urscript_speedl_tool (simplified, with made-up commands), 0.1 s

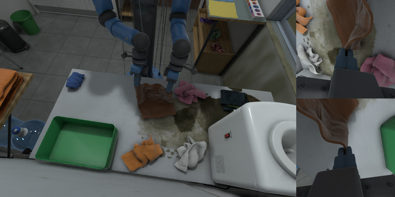R -46 622 411, -11 93 -35, -33 -36 -87, 3. L 125 621 376, -12 93 -35, 33 37 87, 4. Base. Camera 1540, 2 89 46, 100 -2 0

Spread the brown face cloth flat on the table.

right: speedl(in_tool([-0.053, 0.168, -0.129, -0.36, 0.18, -0.38]), a=5)
right: rq_move(240)
left: speedl(in_tool([0.014, -0.143, -0.142, 0.39, -0.11, -0.30]), a=5)
left: rq_move(239)
set_base([0.000, 0.000, 0.00])
